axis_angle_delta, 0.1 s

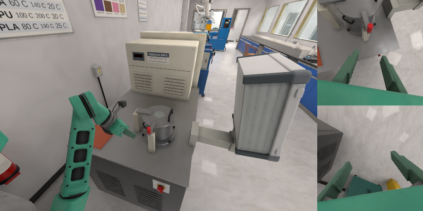R 378 -140 973, 0 0 -100, 0 -100 0, 104. L 299 487 1124, 51 15 -85, 27 -96 0, 54. Base. Head 63 35. Camera 239 79 1544, 37 74 -57, 89 -45 0

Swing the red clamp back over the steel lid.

done
